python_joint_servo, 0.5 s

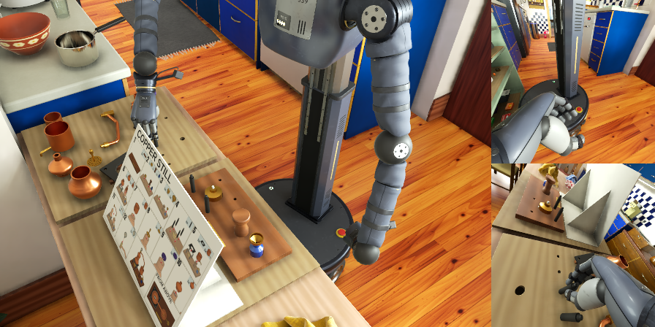R joints 55 73 -94 109 60 -22 6, 431 -286 864, 0 0 -100, 75 66 0, 4, tips 15 37 124, 24 57 125, 6 54 125, -10 40 64, -21 40 58. L joints 9 26 -38 26 70 -81 -120, 113 366 584, -58 21 -79, 33 94 1, 37, tips 15 -21 124, 21 -72 126, 4 -73 125, -13 -73 121, -28 -75 109. Torso joints 797. Base. Camera 1017 637 1758, -53 -48 -70, -67 74 0
right.servo_j([0.952, 1.271, -1.643, 1.910, 1.051, -0.384, 0.111])
right.gripper.move(0.004)
right.move_thumb(0.015, 0.037, 0.124)
right.move_index(0.024, 0.057, 0.125)
right.move_middle(0.006, 0.054, 0.125)
right.move_ring(-0.010, 0.040, 0.064)
right.move_little(-0.021, 0.040, 0.058)
left.servo_j([0.160, 0.455, -0.667, 0.453, 1.223, -1.406, -2.090])
left.gripper.move(0.037)
left.move_thumb(0.015, -0.021, 0.124)
left.move_index(0.021, -0.072, 0.126)
left.move_middle(0.004, -0.073, 0.125)
left.move_ring(-0.013, -0.073, 0.121)
left.move_little(-0.028, -0.075, 0.109)
torso.move(0.797)
base.move(0.000, 0.000, 0.000)

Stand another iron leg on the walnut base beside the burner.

right.servo_j([0.955, 1.255, -1.554, 2.054, 0.878, -0.550, 0.364])
right.gripper.move(0.000)
right.move_thumb(0.016, 0.049, 0.120)
right.move_index(0.023, 0.050, 0.123)
right.move_middle(0.006, 0.049, 0.123)
right.move_ring(-0.010, 0.040, 0.059)
right.move_little(-0.021, 0.041, 0.054)
left.servo_j([0.163, 0.453, -0.667, 0.447, 1.223, -1.406, -2.093])
left.move_thumb(0.015, -0.020, 0.124)
left.move_index(0.021, -0.073, 0.125)
